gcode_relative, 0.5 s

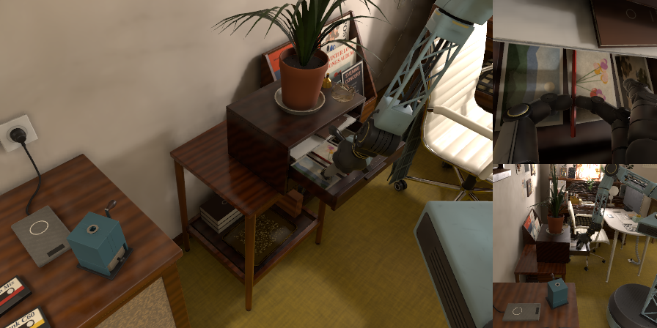R 666 234 712, 50 18 -85, 61 -76 20, 3, tips 0 -16 158, 30 95 176, 0 10 160, -30 97 175. Camera -229 511 1571, 72 0 -69, 1 -100 0

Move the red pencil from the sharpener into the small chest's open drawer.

G91 G1 X-3.8 Y-4.6 Z20.7 A0.1 B0.2 C0.0 S6.3
M100 (thumb) 0.0 -4.0 1.4
M100 (middle) 0.0 5.8 2.8
M100 (ring) 0.0 1.0 -1.1
